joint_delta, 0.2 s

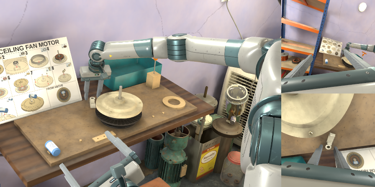R joints 71 35 -81 47 -114 71 -113, 791 -481 46, 16 -20 -97, 79 62 0, 45. L joints -6 20 16 144 -114 58 4, 502 202 307, 77 -63 -8, -55 -72 43, 128. Torso joints 759. Base. Camera 190 914 920, 23 -85 -48, -95 -31 10

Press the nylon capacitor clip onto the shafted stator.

R495497500493500493498466
